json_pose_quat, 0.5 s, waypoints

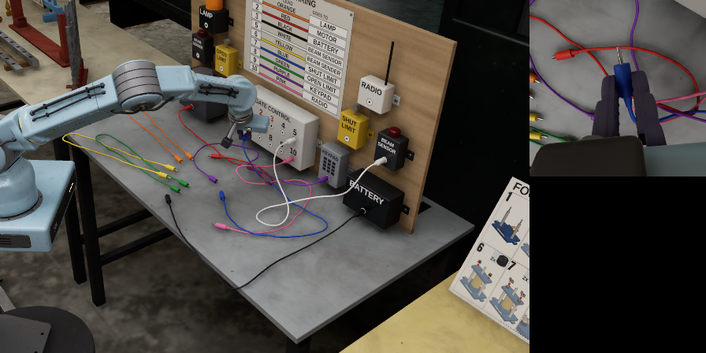R 664 241 115, 10 42 -90, 97 -24 -1, 12. Base. Camera 623 -1336 1004, 6 84 -55, 100 -4 5
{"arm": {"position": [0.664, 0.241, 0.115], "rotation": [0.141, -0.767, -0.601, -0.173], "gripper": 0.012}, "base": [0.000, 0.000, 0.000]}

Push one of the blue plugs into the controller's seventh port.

{"arm": {"position": [0.685, 0.272, 0.124], "rotation": [0.079, -0.909, -0.354, -0.204], "gripper": 0.000}}
